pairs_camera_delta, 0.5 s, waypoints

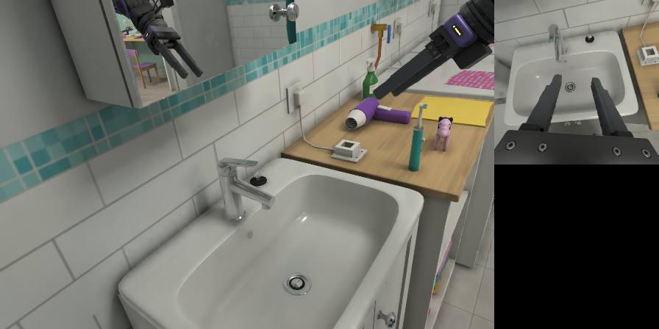R 234 -122 554, -50 45 73, 74 -22 64, 46. Camera 1347, -13 -86 -49

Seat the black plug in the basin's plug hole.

position x=-96 y=+49 z=+159 rotation rx=+1.6 ry=+6.6 rz=-5.7
